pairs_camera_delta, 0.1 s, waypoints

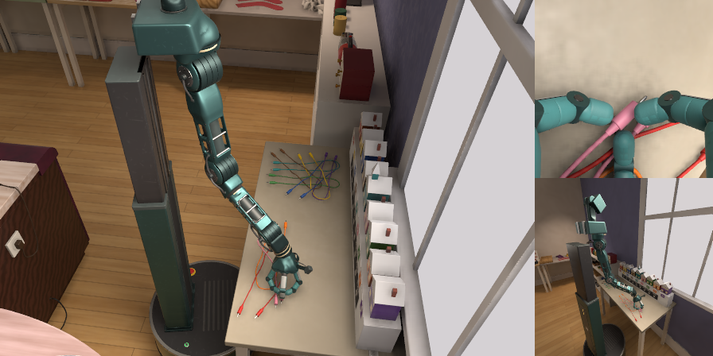R 52 408 1485, -8 99 14, -90 -1 -43, 21, tips 0 -19 136, 16 9 136, -16 9 135. Base. Camera 1309, 2 -74 -67

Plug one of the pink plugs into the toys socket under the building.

position x=+0 y=+7 z=+8 rotation rx=+0.0 ry=+0.2 rz=-0.4 grip=+1 thumb thumb_x=+0 thumb_y=+0 thumb_z=+0 index index_x=+0 index_y=+0 index_z=+0 middle middle_x=-1 middle_y=+1 middle_z=+2 | base forward=+0 left=+0 turn_left=+0.0
